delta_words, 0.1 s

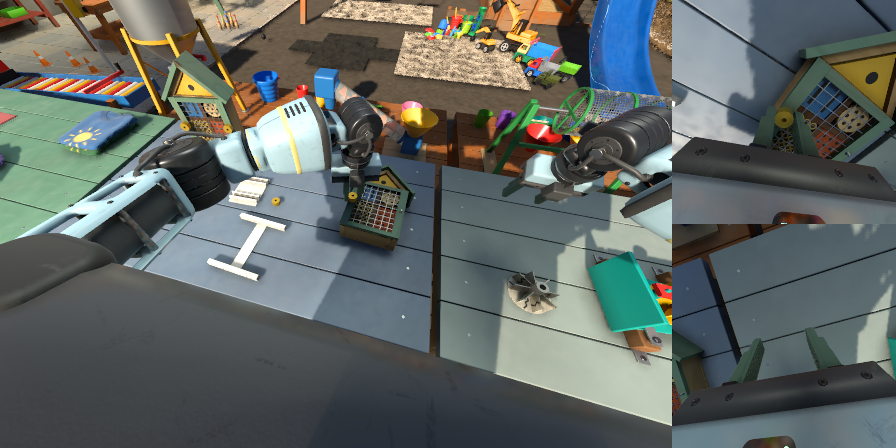R 437 394 347, 12 94 33, 95 -1 -32, 59. L 45 454 397, 0 100 0, 100 0 5, 23. Base. Head 15 56. Camera 532, 0 83 56, 100 0 0

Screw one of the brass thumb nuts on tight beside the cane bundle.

R right 0 L right 0 cw 27 close 23 B500500500 E500500
